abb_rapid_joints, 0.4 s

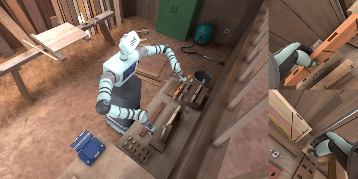R joints 107 77 -118 114 60 -47 98, 535 -277 189, 1 0 -100, 100 0 1, 6, tips 13 30 105, 18 49 106, 3 49 106. L joints 39 75 -32 120 64 -75 76, 523 305 208, 12 0 -99, -99 0 -12, 18, tips 12 -30 105, 17 -60 104, 4 -60 105. Torso joints 214. Base. Camera 710 -736 1286, -38 51 -77, 80 60 0
T_ROB_R: MoveAbsJ [106.6,77.0,-118.0,114.5,60.1,-47.4,98.0], vmax, fine, tool0;
T_ROB_R: g_MoveTo 6.1;
T_ROB_R: Set_thumb [12.9,30.5,104.6];
T_ROB_R: Set_index [18.4,49.0,106.1];
T_ROB_R: Set_middle [3.4,49.4,105.6];
T_ROB_L: MoveAbsJ [38.6,75.2,-32.1,119.6,64.4,-75.1,76.5], vmax, fine, tool0;
T_ROB_L: g_MoveTo 17.5;
T_ROB_L: Set_thumb [12.0,-29.9,105.0];
T_ROB_L: Set_index [17.0,-59.8,104.2];
T_ROB_L: Set_middle [4.2,-60.3,104.9];
Set_torso [213.8];
Set_base [0.0,0.0,0.0];

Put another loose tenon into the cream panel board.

T_ROB_R: MoveAbsJ [115.3,67.3,-115.8,114.5,73.2,-56.2,103.1], vmax, fine, tool0;
T_ROB_R: g_MoveTo 0.0;
T_ROB_R: Set_thumb [13.1,37.5,102.1];
T_ROB_R: Set_index [18.3,44.9,104.1];
T_ROB_R: Set_middle [3.2,46.4,104.5];
T_ROB_L: MoveAbsJ [38.5,75.0,-32.2,119.5,64.2,-75.1,76.5], vmax, fine, tool0;
T_ROB_L: g_MoveTo 2.5;
T_ROB_L: Set_thumb [12.2,-42.7,100.7];
T_ROB_L: Set_index [16.9,-53.0,102.7];
T_ROB_L: Set_middle [4.4,-53.8,103.1];
Set_torso [215.2];
